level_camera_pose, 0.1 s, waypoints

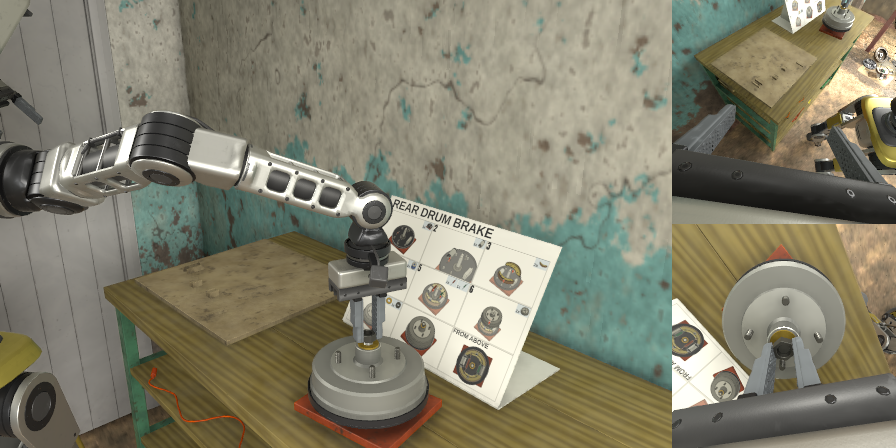R 40 484 854, 0 100 0, -93 0 -36, 21. L -728 242 1389, 74 64 -20, -33 9 -94, 110. Base. Camera 631, -1 34 94, 100 2 0
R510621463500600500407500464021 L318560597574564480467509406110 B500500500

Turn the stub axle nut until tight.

R510621463500600500401500512000
